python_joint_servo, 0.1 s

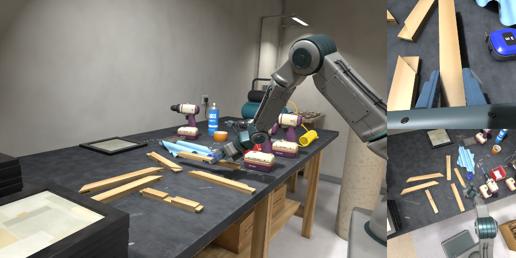R joints 5 39 -23 111 -53 -31 -134, 671 -198 58, 77 -5 -64, -5 -100 2, 29. Torso joints 555. Base. Camera 201 787 402, 50 -84 -20, -86 -52 3
arm.servo_j([0.082, 0.673, -0.407, 1.935, -0.921, -0.534, -2.333])
arm.gripper.move(0.029)
torso.move(0.555)
base.move(0.000, 0.000, 0.000)

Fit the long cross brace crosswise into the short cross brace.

arm.servo_j([0.107, 0.647, -0.375, 1.934, -1.047, -0.568, -2.305])
arm.gripper.move(0.000)
